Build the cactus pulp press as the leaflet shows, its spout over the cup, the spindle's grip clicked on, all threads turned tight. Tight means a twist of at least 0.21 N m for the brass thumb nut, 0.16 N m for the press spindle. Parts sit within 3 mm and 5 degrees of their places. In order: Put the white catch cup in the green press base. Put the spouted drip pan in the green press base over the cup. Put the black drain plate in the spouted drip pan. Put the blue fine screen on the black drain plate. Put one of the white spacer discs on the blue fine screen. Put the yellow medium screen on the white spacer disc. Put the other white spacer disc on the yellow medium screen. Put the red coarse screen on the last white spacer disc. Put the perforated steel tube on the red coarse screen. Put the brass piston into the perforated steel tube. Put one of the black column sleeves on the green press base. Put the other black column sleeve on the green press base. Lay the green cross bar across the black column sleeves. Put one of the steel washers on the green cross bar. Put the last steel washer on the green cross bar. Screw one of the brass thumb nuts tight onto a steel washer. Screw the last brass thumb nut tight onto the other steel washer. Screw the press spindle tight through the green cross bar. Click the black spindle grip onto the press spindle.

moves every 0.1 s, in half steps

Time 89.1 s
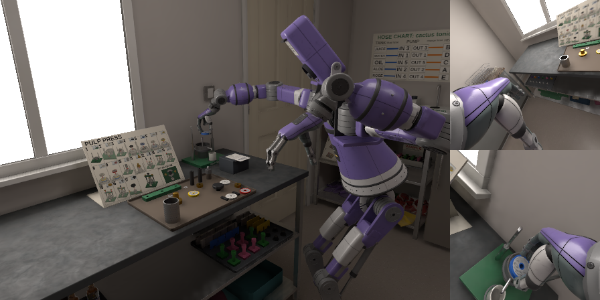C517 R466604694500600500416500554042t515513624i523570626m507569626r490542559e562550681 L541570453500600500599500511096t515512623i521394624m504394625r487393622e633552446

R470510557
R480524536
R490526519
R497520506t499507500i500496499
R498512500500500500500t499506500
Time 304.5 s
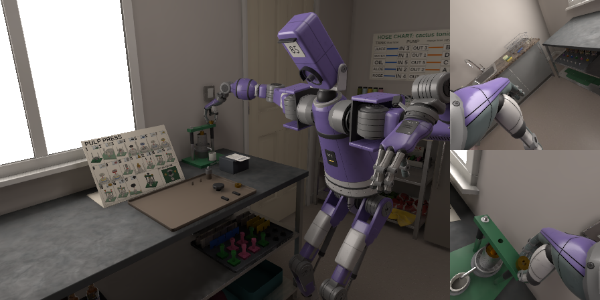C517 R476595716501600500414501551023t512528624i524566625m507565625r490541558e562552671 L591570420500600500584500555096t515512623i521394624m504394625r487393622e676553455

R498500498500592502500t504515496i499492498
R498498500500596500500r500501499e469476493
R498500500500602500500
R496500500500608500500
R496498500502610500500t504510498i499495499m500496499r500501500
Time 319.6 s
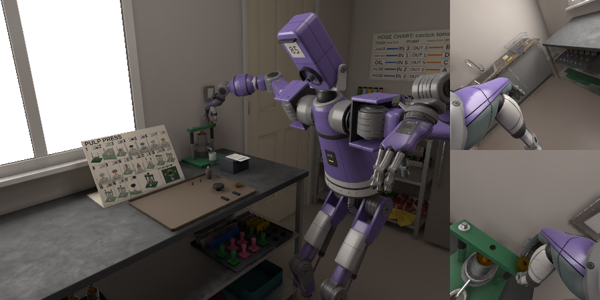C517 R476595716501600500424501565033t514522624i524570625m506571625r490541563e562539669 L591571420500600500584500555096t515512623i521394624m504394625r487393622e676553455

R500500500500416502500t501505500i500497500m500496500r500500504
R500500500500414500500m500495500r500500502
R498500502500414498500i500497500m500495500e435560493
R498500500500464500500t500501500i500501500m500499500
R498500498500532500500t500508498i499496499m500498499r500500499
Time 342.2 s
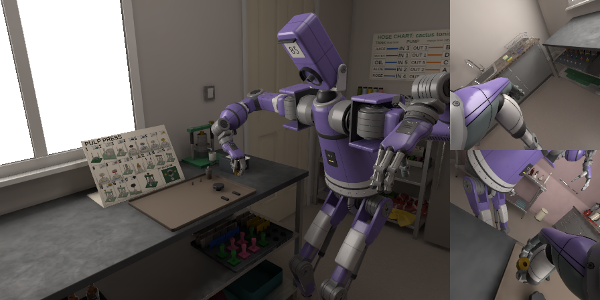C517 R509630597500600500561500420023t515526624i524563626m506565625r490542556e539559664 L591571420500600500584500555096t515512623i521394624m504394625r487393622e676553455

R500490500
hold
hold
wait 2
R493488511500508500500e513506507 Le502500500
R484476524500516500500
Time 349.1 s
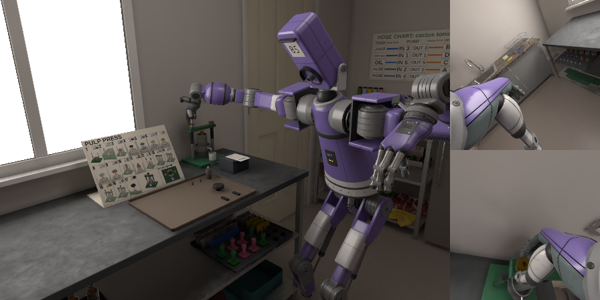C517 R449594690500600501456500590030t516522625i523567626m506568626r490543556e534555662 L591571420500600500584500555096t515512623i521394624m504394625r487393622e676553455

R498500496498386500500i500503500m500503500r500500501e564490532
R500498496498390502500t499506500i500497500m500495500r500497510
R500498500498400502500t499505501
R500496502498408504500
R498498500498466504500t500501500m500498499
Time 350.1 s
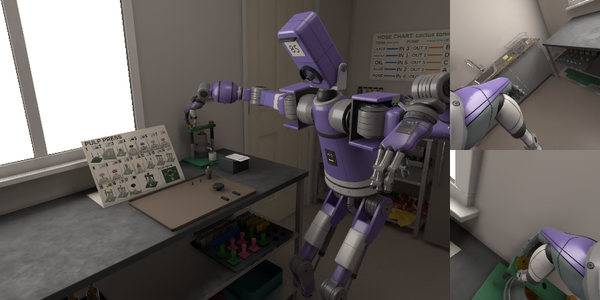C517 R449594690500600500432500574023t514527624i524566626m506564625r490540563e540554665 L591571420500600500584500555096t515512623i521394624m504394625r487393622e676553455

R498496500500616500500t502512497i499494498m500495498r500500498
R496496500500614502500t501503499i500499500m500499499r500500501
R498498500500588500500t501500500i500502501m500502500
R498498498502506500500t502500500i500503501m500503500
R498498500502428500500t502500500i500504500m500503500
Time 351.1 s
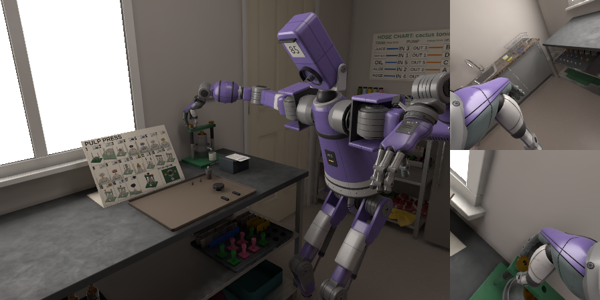C517 R448594690501600500414501551031t514523624i524569626m507568625r490540564e543553666 L591570420500600500584500555096t515512623i521394624m504394625r487393622e676553455

R500498502498406502500t502512498i499494498m499495498r500501500
R498498500498452502500t502518495i499492497m499493497r500500497
R498498500500524502500t501519494i499490497m499492497r500500497
R500498500500576502500t500519495i499491498m500493498r500500497
R498496500500598502500t500518495r500500497e492500497
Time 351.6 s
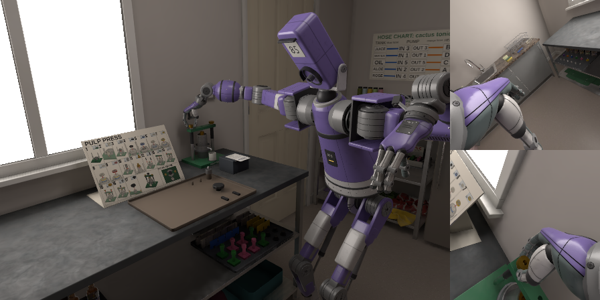C517 R449594690501600500408500539023t515528624i524566625m506566624r490540562e544552666 L591571420500600500584500555096t515512623i521394624m504394625r487393622e676553455

R498498502498608502500
R498498502500614502500t501517495m500492497r500501497
R498498502500612500500t501513497i499494499m500494498r500500498
R498498504500614500500t501505499i500498499m500498499r500500501
R500498502500602500500t501500500i500501500m500501500
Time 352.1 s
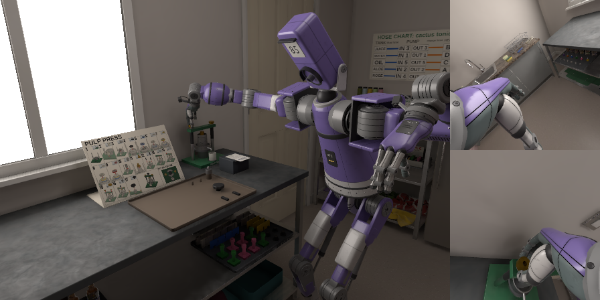C517 R448594690499600499474500597024t513526624i524565625m506566625r490541559e527557657 L591571420500600500584500555096t515512623i521394624m504394625r487393622e676553455

R500498500502522498500t502500499i500503500m500502500
R500500500502438498500t501500499i500504500m500503500
R504500502500394500500t500499500m500502500
R506500499498384500500i500502500e594472557
R502500500498390500500 Le502498502
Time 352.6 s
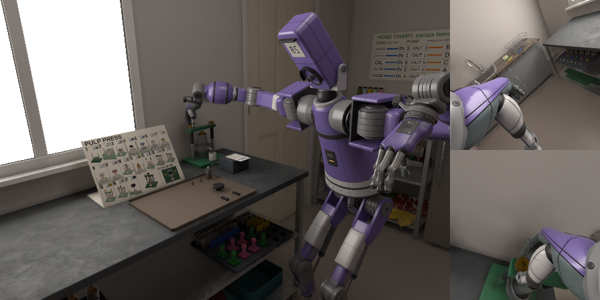C517 R449594690500600501445500584030t514524624i524568625m506569625r490541561e537554663 L591571420500600500584500555096t515512623i521394624m504394625r487393622e676553455

R500502498498392500500t501501501m500499501r500500505e551492523
R500500500498400500500t501505500i500497500m500496500
R500498502498404502500
R498496502498434504500i500497501m500496500r500500502
R498498500500504502500t500503499i499500500m500499500
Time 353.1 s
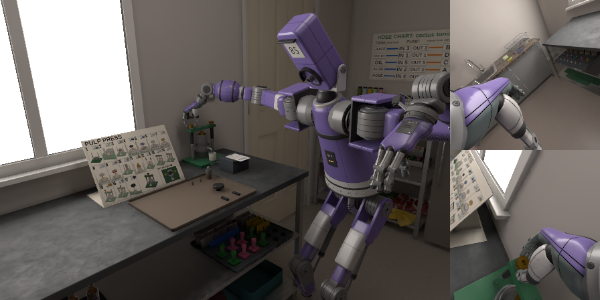C517 R449594690500600500401500515025t515527625i524568625m506566625r490540566e543553666 L591570420500600500584500555096t515512623i521394624m504394625r487393622e675553455

R498500498500564500500t500511498i499496499m500497499r500500498
R500500498500592500500t502519495i499493498m500494497r500500497
R498500498498600502500t504520494i499491498m500492497
R496500498500606502500t505520494i499490498m499491497r500500497
R496500500500614500500t505518494r500500497
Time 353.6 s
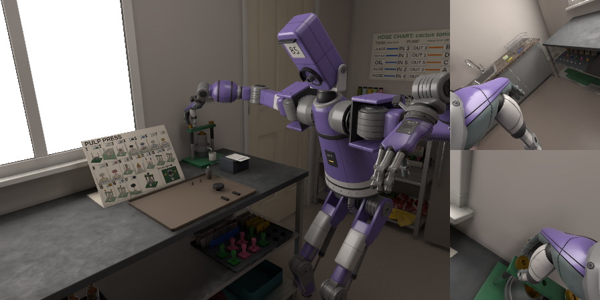C517 R449594690500600499439501579022t513529624i524566625m506564625r490540563e539553664 L591570420500600500584500555096t515512623i521394624m504394625r487393622e675553455

R496500500500616500500t502509498i499496499m500497499r500500499
R494500503502616500500t500501500i500501500m501501500r500500502e389526423
R496500500502558500500t501501500i500503500m501503500
R496498498502468500500t502501500i500504500m500504500
R502502502502406500500t502500500i500504500m500502500
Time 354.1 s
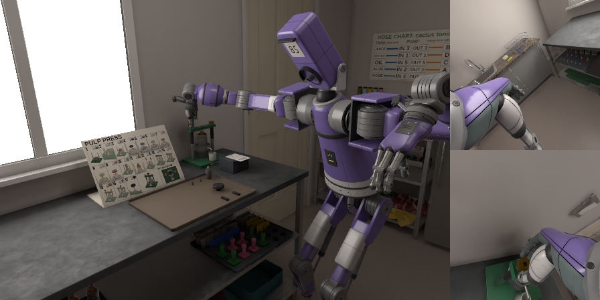C517 R448594690500600500491500600027t511525625i524568625m506567625r490540563e525557656 L591571420500600500584500555096t515512623i521394624m504394625r487393622e676553455

R504500502500386500500t502499500i500504500m500503500
R502500500500388500500t500500499i500501500
R500500500500390500500t500500499
R500498500498398500500t502502499i500496500m500496500r500500503e534500515
R500498502498404500500t502500500i500496500
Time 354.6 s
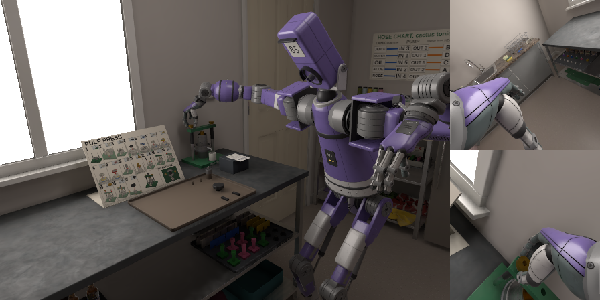C517 R448594690501600500411501546030t513524624i524569625m506569625r490540564e543552666 L591571420500600500584500555096t515512623i521394624m504394625r487393622e676553455

R500498502498412502500i500496500r500500502
R500498502498442504500t501502500i500499500m500499500
R500500500500476502500t501510498i499497499m500497498r500500498
R500500500500494500500t501518496i499494498m500494497r500500497
Rt501519495i499492498m499493497
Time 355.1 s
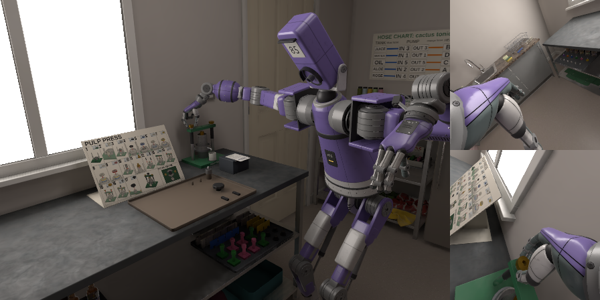C517 R448594690500600500400500504025t515526624i523567625m506566624r490540565e541554665 L591571420500600500584500555096t515512623i521394624m504394625r487393622e676553455

Rt501519495i499491498m499492498r500500497
R498500500500506500500i499491498r500500497
R498500500500534500500
R500500500500568500500t502519495r500500497
R500500500500590500500m500493497
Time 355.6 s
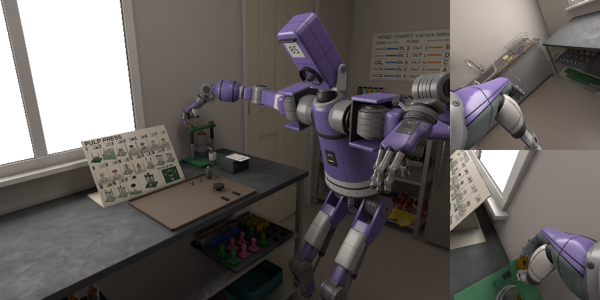C517 R448594690500600500404500529024t514527624i524566625m506565625r490540560e544552666 L591571420500600500584500555096t515512623i521394624m504394625r487393622e676553455

R498500500500598500500
R498500500500606500500m500492497r500501497
R498500500500610500500
R498500502500612500500t502513497i499495498m500495498r500500499
R498500502500614500500t501503500i500499500m500499500r500499502e397536434
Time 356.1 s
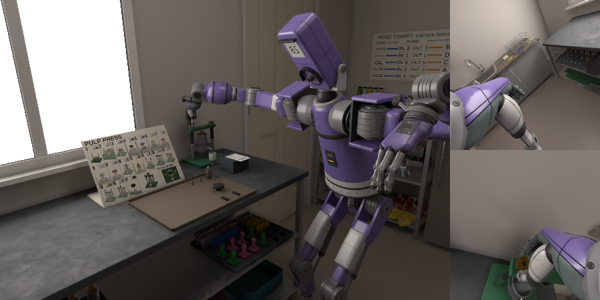C517 R448594690500600499469501595024t514526624i524565625m506564625r490541557e532555660 L591571420500600500584500555096t515512623i521394624m504394625r487393622e676553455

R498500502502588500500t501500500i500501500m500501500
R498500500502504498500t501500499i500503500m500502500
R502502500502426498500t501499499i500503500m500502499
R506500501500392500500t500498500i500504501m500502500
R506498499498386500500t499499500i500503500e592470553
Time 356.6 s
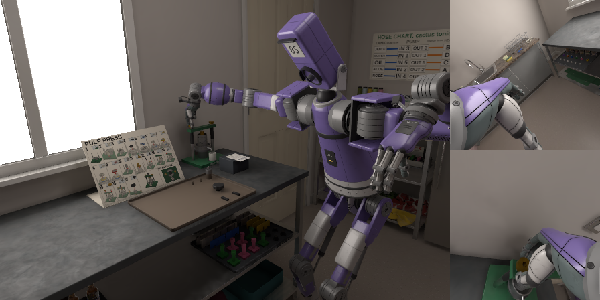C517 R448594690500600501460499592030t515522624i524568625m506567624r490540559e534554661 L591570420500600500584500555096t515512623i521394624m504394625r487393622e676553455

R502500498498388500500i500502500
R498502498498392500500t500504500i500497500m500498500r500500507
R500500500500398500500t500506500m500496500
R500498500498402502500i500496500
R500498502498446502500t500501500i500499500m501500500
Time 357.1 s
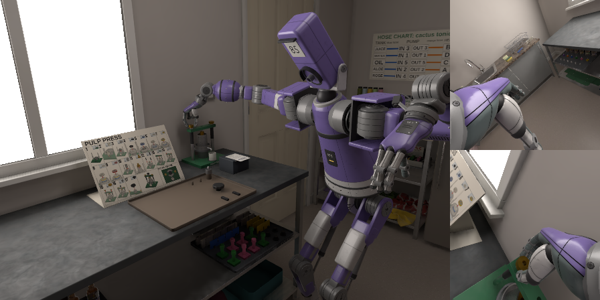C517 R449594690501600500402501521026t515526624i524568626m506566625r490540566e543552666 L591571420500600500584500555096t515512623i521394624m504394625r487393622e676553455

R498500500498520502500t501507498i499495498m500497498r500500499
R500500498500572500500t501515496i499492498m500495498r500500497
R500498498500594500500
R498498498500600502500t503516496i499492498m500494498r500500497
R498498500500606502500t504517495i499491497m500493497r500500497
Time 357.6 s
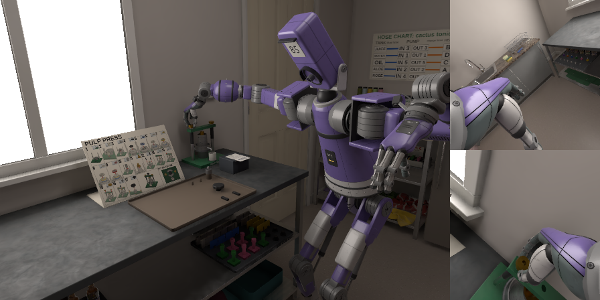C517 R449594690500600500427501568023t513528624i524566625m506564624r490540563e542551665 L591570420500600500584500555096t515512623i521394624m504394625r487393622e676553455

R498498500500614500500t504515496i499493498m500494498
R496498500500616500500t502506498i500497499m500498499r500500501
R496500500502612500500t500501500i500501501m500501501
R498500500502542500500t501500500i500503501m500503501
R500500498502452498500t502500500i500504500m500503500
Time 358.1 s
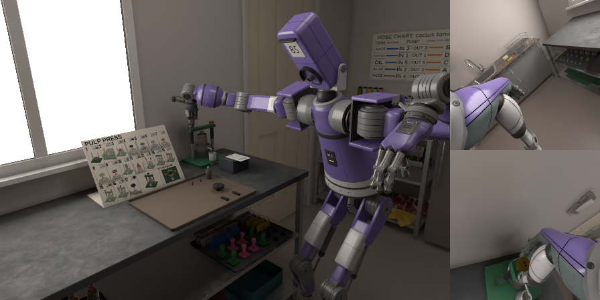C517 R448594690499600500502500600026t511525624i524566625m506566625r490540563e522559653 L591571420500600500584500555096t515512623i521394624m504394625r487393622e676553455

R502500502502400500500t502499500i500504500m500502499
R504500500500386500500t501499500e595460559
R502500498498388498500m500502500
R500500500498392500500t502502500i500499500m500502501r500500503
R500500502498398500500t502501500i500495500m500497501
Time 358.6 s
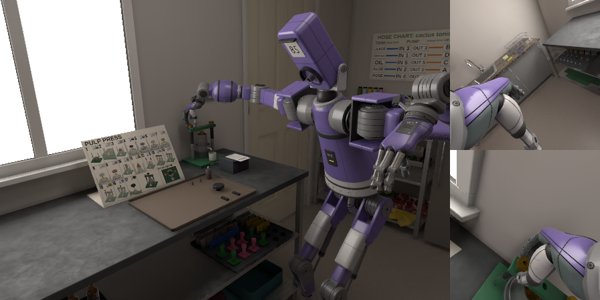C517 R448594690501600500419501559031t513523624i524570625m506569624r490540563e542551665 L591571420500600500584500555096t515512623i521394624m504394625r487393622e676553455

R500498502498404502500
R500498500498424502500t501501500i500499500m500499500r500500501
R498498500500488502500t501506499i499499499m500500499
R500500500500554502500t501514497i499495498m500497498r500500497e511494505
R500500500500588500500t502521494i499492497m500493497
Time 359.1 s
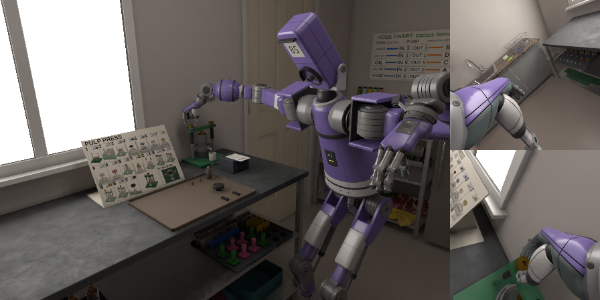C517 R448594690501600500403500524027t515525624i524567625m506567625r490540566e544551666 L591570420500600500584500555096t515512623i521394624m504394625r487393622e676553455

R500500500500600500500i499491498
R498500500500604502500t502518495i499490498m500491497r500500497
R498498502500612502500
R498498502500616500500t501510498i499495499m500496499r500500499
R498500502500614500500t501502500i500501500m500501500r500500502e392540429
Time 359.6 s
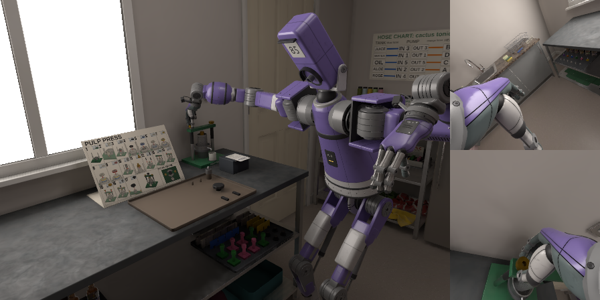C517 R448594690500600500473500596024t514526624i524565625m507565624r490540561e531556659 L591571420500600500584500555096t515512623i521394624m504394625r487393622e676553455

R500500500500572500500t501501500i500503500m500502500
R500500500502486500500t502501499i500504500m500503500
R502502502502416498500t501499500
R504498502500388498500m500501500
R504498500498386498500t499501499
